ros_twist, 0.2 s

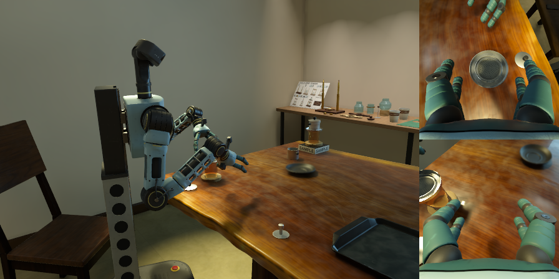R 409 -113 117, 56 56 -61, 71 -71 0, 95, tips 19 -56 131, 19 56 131, -19 56 131, -19 -56 131. L 346 88 155, 9 -69 -72, -99 -13 0, 112, tips 19 66 131, 19 -67 131, -19 -60 134, -19 60 134. Base. Camera -84 -1445 609, 27 93 -25, 96 -29 -5

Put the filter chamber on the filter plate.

right_twist: {linear: {x: 0.000, y: 0.000, z: 0.000}, angular: {x: 0.00, y: 0.00, z: 0.00}}
right_gripper: {position: 0.095}
right_thumb: {thumb_x: 0.000, thumb_y: 0.000, thumb_z: 0.000}
right_index: {index_x: 0.000, index_y: 0.000, index_z: 0.000}
right_middle: {middle_x: 0.000, middle_y: 0.000, middle_z: 0.000}
right_ring: {ring_x: 0.000, ring_y: 0.000, ring_z: 0.000}
left_twist: {linear: {x: 0.003, y: 0.001, z: 0.000}, angular: {x: 0.00, y: 0.00, z: 0.00}}
left_gripper: {position: 0.112}
left_thumb: {thumb_x: 0.000, thumb_y: 0.000, thumb_z: 0.000}
left_index: {index_x: 0.000, index_y: 0.000, index_z: 0.000}
left_middle: {middle_x: 0.000, middle_y: -0.007, middle_z: -0.002}
left_ring: {ring_x: 0.000, ring_y: 0.000, ring_z: 0.000}
cmd_vel: {linear: {x: 0.000, y: 0.000}, angular: {z: 0.00}}
